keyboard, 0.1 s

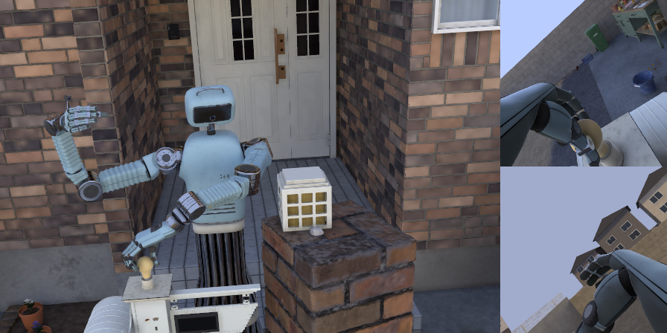R -512 385 1638, 100 3 7, 7 -32 -95, 108, tips 16 23 126, 25 155 127, 7 155 127, -11 156 122, -28 156 103. L -376 827 1432, 0 100 -1, 98 0 17, 48, tips 17 -57 128, 25 -122 128, 7 -122 127, -11 -116 123, -28 -119 106. Camera 2122, -2 34 94, 100 6 0

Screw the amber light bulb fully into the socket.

L> a1 q1 x1 thumb 0 4 0 index 0 -4 0 middle 0 -3 0 ring 0 -1 0 little 0 -1 0
